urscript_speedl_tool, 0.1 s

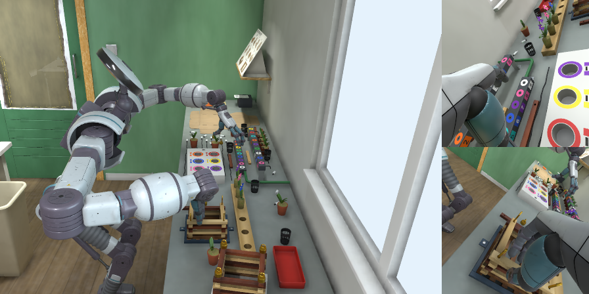R -55 868 1209, 3 100 1, -5 -1 100, 20, tips 21 38 153, 34 78 154, 9 78 154. L 63 847 1905, 0 100 -1, -71 1 70, 119, tips 21 39 134, 29 -155 135, 6 -155 136. Base. Camera 976, 1 42 91, 100 -3 0

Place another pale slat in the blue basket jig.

speedl(in_tool([-0.038, -0.121, -0.152, 0.01, -0.01, 0.61]), a=5) # right
rq_move(189) # right
set_thumb([0.000, 0.000, 0.000]) # right
set_index([0.000, 0.000, 0.000]) # right
set_middle([0.000, 0.000, 0.000]) # right
speedl(in_tool([-0.099, -0.036, -0.003, -0.01, 0.00, 0.68]), a=5) # left
rq_move(0) # left
set_thumb([0.000, 0.000, 0.000]) # left
set_index([0.000, 0.000, 0.000]) # left
set_middle([0.000, 0.000, 0.000]) # left
set_base([0.000, 0.000, 0.00])
